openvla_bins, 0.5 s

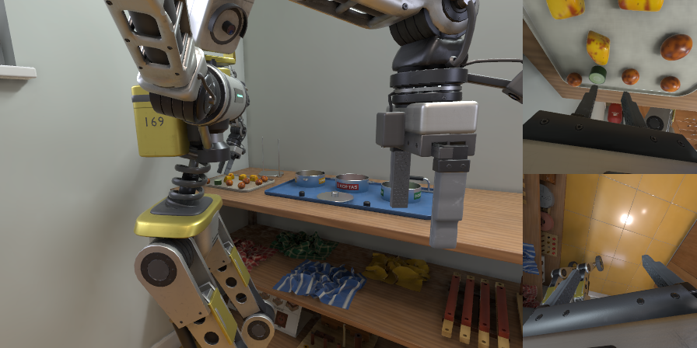R 175 44 343, 4 98 20, -10 21 -97, 110. L -174 -12 1395, -32 93 -15, 68 12 -72, 43. Base. Camera 332, -4 -98 -20

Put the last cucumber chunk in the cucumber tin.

128 128 128 128 128 128 255 111 127 137 127 127 130 100 128 128 128
